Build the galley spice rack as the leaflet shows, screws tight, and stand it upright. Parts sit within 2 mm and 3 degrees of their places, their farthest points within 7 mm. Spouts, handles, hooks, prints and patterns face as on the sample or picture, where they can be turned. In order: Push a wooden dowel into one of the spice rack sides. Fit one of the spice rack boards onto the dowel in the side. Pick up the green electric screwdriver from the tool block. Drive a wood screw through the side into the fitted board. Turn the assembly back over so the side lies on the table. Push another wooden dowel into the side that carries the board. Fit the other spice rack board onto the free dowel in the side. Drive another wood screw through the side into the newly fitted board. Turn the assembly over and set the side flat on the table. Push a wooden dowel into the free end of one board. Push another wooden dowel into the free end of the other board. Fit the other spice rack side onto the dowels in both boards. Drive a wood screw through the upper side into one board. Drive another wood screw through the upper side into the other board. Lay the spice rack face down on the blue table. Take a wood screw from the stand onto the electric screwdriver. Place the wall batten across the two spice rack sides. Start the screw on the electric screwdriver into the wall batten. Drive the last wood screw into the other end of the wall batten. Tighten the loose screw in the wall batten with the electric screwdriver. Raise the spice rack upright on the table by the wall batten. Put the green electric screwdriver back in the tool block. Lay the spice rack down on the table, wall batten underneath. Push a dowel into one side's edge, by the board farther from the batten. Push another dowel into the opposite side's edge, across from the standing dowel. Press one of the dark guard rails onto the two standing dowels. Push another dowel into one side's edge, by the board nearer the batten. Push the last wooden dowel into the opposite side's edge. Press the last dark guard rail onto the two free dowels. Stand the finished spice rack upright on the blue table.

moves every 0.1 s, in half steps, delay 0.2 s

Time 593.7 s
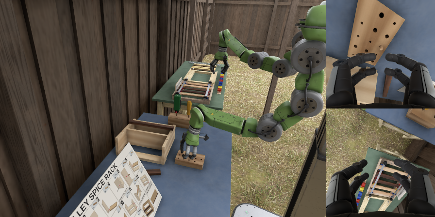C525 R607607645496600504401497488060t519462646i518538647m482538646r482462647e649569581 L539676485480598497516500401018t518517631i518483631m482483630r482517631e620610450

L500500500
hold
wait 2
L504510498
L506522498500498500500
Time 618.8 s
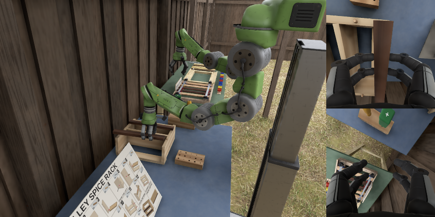C525 R532607630496600504402497479060t519462646i518538647m482538646r482462647e580569571 L491655495499600493479493402025t519522629i518481629m482481630r482521630e553600451

L511496515
hold
hold
hold
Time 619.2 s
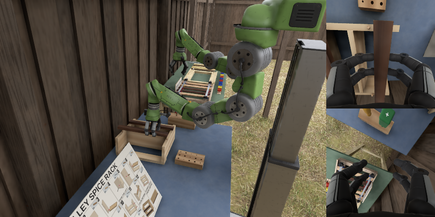C525 R531607630496600504402497479060t519462646i518538647m482538646r482462647e580569571 L495654501498600493476493403025t519522629i518481629m482481630r482521630e554599454

hold
hold
L500500496
hold
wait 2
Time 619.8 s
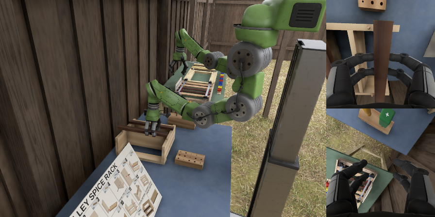C525 R532607630496600504402497479060t519462646i518538647m482538646r482462647e580569571 L494654501498600493476493403025t519522629i518481629m482481630r482521630e554599454

L505502510
L510508523
L510516529
L508522529502498502500
L506526520
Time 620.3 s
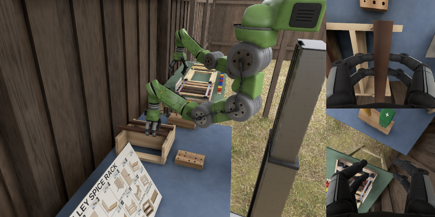C525 R531607630496600504402497479060t519462646i518538647m482538646r482462647e580569571 L495655503498600493476493403025t519522629i518481629m482481630r482521630e553599455

L505526508
L502522498
L502516496
L500508496
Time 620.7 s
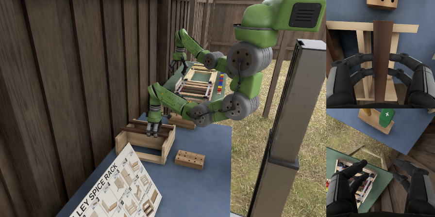C525 R531607630496600504402497479060t519462646i518538647m482538646r482462647e580569571 L496660508498600494477493403025t519522629i518481629m482481630r482521630e553600457

L498502498t499488494i501521488m501522487r501475485
L500500500i501521488m501522487r501475485
L504500500i501521488m501522487r501475485
L506500500i501521488m501522487r501476485
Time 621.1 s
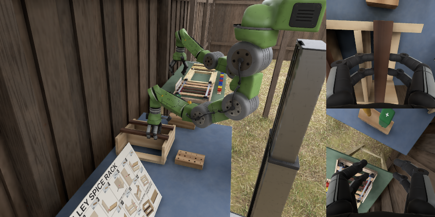C525 R531607630496600504402497479060t519462646i518538647m482538646r482462647e580569571 L496663508498600494477494403025t519522629i518481629m482481630r482521630e553601457

L508500497i501521488m501522487r501475485
L506500494i501521488m501522487r501475485
L503500492i501521489m501522487r501476486
L501500492t500489495i501521488m501522487r501476486
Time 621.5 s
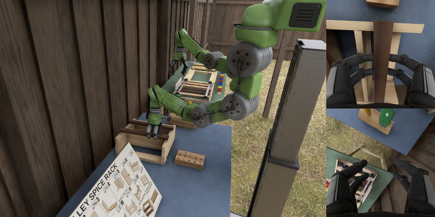C525 R531607630496600504402497479060t519462646i518538647m482538646r482462647e580569571 L496663508497600494477494403025t518522629i518481629m482481630r482521630e553601457

L499502492i501521488m501522487r501476486
L500504494i501521488m501522487r501476486
L502506496i501521488m501522487r501476486
Li501521488m501522487r501476486
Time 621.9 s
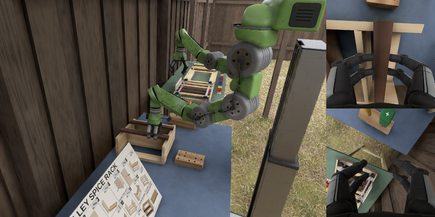C525 R532607630496600504402497479060t519462646i518538647m482538646r482462647e580569571 L496663508497600494477494403025t518522629i518481629m482481630r482521630e553601457

Li501521488m501522486r501476485
Li501521488m501522487r501476486
Li501521488m501522487r501476486
L500498498i501521488m501522487r501476486
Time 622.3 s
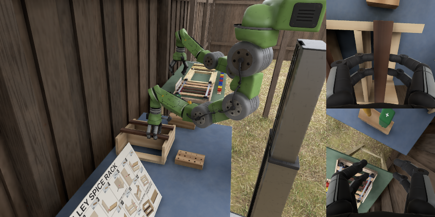C525 R532607630496600504402497479060t519462646i518538647m482538646r482462647e580569571 L496664508497600494477494403025t518522629i518481629m482481630r482521630e553601457

Li501521488m501522487r501476486
Li501521488m501522487r501476486
Li501521488m501522487r501476486
Li501521488m501522487r501476486
Li501521488m501522487r501476486
Li501521488m501522487r501476486
Li501521488m501522487r501476486
Li501520488m501521487r501477486
L502500498t500495498i501510496m501511495r501488495
L500504496t500501500i500501500m500501500r500499500
Li500499500m500499500r500501500
L500502496t500502500i500498500m500498500r500501500
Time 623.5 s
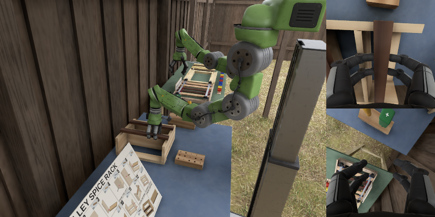C525 R532607630496600504402497479060t519462646i518538647m482538646r482462647e580569571 L496664508497600494477494403025t518522629i518481630m482481630r482521630e553601457

Lt500502500i500498500m500498500r500502500
L502500496t500503500i500497500m500497500r500503500
L502494496t500504500i500493500m500494500r500505500
L502484496t500503501r500504500
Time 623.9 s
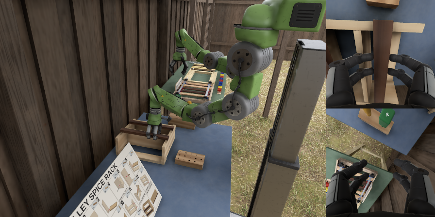C525 R531607630496600504402497479060t519462646i518538647m482538646r482462647e580569571 L496664508497600494477494403030t518524629i518478630m482478630r482523630e553601457

L502478498i500496500
L502474498
L502474498
L500480498
